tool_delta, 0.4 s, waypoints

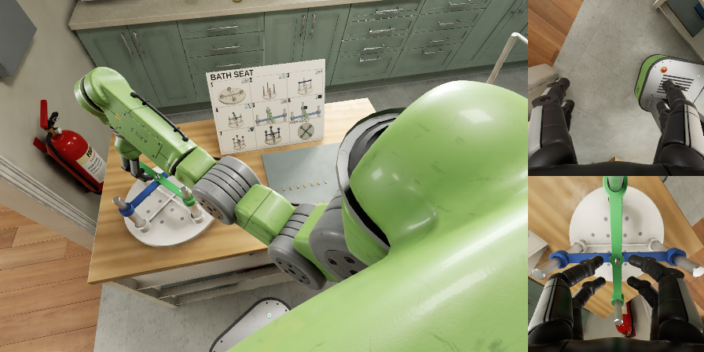R -307 583 403, 0 100 0, -56 0 -83, 34, tips 19 -25 146, 18 26 146, -18 25 146, -18 -25 147. L -442 899 -258, 0 100 0, 67 0 74, 126, tips 18 74 147, 18 -74 147, -18 -74 147, -18 74 147. Base. Head -40 57. Camera 1634, 0 84 54, 100 0 0

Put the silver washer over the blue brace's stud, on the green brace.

R500501466500501500500t500500500i500500500m500500500r500499499 L500500500500500500500 B500500500
